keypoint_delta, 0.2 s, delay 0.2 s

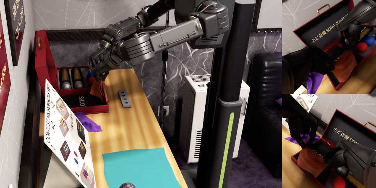R -183 758 1634, 7 96 -26, -91 -5 -40, 0, tips 11 33 104, 21 41 105, 4 46 103, -9 36 47, -18 35 43. L -157 758 1556, -3 97 26, 100 3 0, 1, tips 14 -31 105, 22 -43 106, 6 -46 105, -8 -36 47, -18 -35 42. Base. Camera 911, 1 47 88, 100 -3 0

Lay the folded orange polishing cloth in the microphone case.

R483528508498501502498501502t505528485i494485492m500490495r500500500l500500500 L484528507494500501503500501t503470485i492518491m498514492r500500500l501501501 B500500500
